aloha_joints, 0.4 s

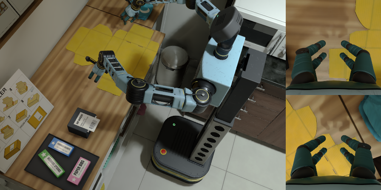R joints 88 44 -101 63 -93 59 -37, 658 -337 94, 34 0 -94, -49 -85 -18, 36, tips 19 -26 131, 19 26 131, -19 27 131, -19 -26 131. L joints 96 22 -114 68 -93 57 -40, 646 139 93, 35 0 -94, 1 -100 0, 36, tips 19 26 131, 19 -27 131, -19 -27 131, -19 26 131. Torso joints 738. Base. Camera 132 992 1520, 13 -51 -85, -92 -38 8
[1.671, 0.388, -1.996, 1.192, -1.618, 1.002, -0.695, 0.33, 0.019, 0.026, 0.131, 0.019, -0.027, 0.131, -0.019, -0.027, 0.131, -0.019, 0.026, 0.131, 1.529, 0.763, -1.756, 1.092, -1.625, 1.031, -0.646, 0.33, 0.019, -0.026, 0.131, 0.019, 0.026, 0.131, -0.019, 0.027, 0.131, -0.019, -0.026, 0.131, 0.738, 0.000, 0.000, 0.000]

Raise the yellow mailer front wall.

[1.552, 0.268, -2.028, 1.030, -1.712, 0.869, -0.645, 0.32, 0.019, 0.026, 0.132, 0.019, -0.026, 0.131, -0.019, -0.026, 0.131, -0.019, 0.026, 0.131, 1.427, 0.753, -1.786, 0.980, -1.605, 0.830, -1.280, 0.32, 0.019, -0.026, 0.131, 0.019, 0.026, 0.132, -0.019, 0.026, 0.132, -0.019, -0.026, 0.132, 0.739, 0.000, 0.000, 0.000]
